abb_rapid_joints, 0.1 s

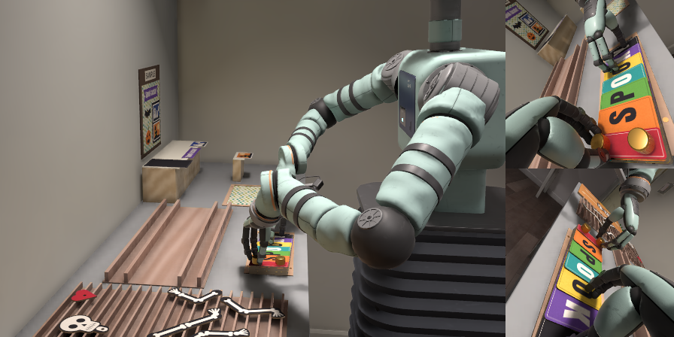R joints 50 52 -77 116 54 -42 29, 364 -60 16, 3 6 -100, 40 92 7, 60, tips 12 3 104, 20 76 105, 6 76 105. L joints 32 48 -48 116 65 -65 24, 398 112 34, 1 0 -100, -57 82 0, 15, tips 14 -24 105, 20 -52 105, 6 -51 105. Torso joints 281. Base. Camera 317 1202 505, 8 -97 -25, -100 -9 2
T_ROB_R: MoveAbsJ [50.2,51.6,-77.0,115.9,53.8,-41.9,28.9], vmax, fine, tool0;
T_ROB_R: g_MoveTo 60.4;
T_ROB_R: Set_thumb [12.4,2.7,104.2];
T_ROB_R: Set_index [20.2,75.9,105.5];
T_ROB_R: Set_middle [6.1,75.6,105.3];
T_ROB_L: MoveAbsJ [31.7,48.1,-48.0,115.9,65.4,-65.5,23.6], vmax, fine, tool0;
T_ROB_L: g_MoveTo 15.2;
T_ROB_L: Set_thumb [13.6,-23.5,104.8];
T_ROB_L: Set_index [20.2,-51.9,105.3];
T_ROB_L: Set_middle [5.5,-50.7,104.7];
Set_torso [281.0];
Set_base [0.0,0.0,0.0];

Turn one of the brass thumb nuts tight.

T_ROB_R: MoveAbsJ [50.1,50.8,-77.7,114.6,54.0,-41.9,28.5], vmax, fine, tool0;
T_ROB_R: g_MoveTo 63.5;
T_ROB_R: Set_thumb [12.4,2.1,104.1];
T_ROB_R: Set_index [19.3,76.2,106.2];
T_ROB_R: Set_middle [5.1,81.6,106.3];
T_ROB_L: MoveAbsJ [38.4,50.6,-52.1,109.4,85.5,-60.8,-4.7], vmax, fine, tool0;
T_ROB_L: g_MoveTo 0.2;
T_ROB_L: Set_thumb [13.2,-29.6,103.5];
T_ROB_L: Set_index [19.0,-49.0,104.5];
T_ROB_L: Set_middle [5.5,-49.9,104.4];
Set_base [0.0,-0.1,0.0];
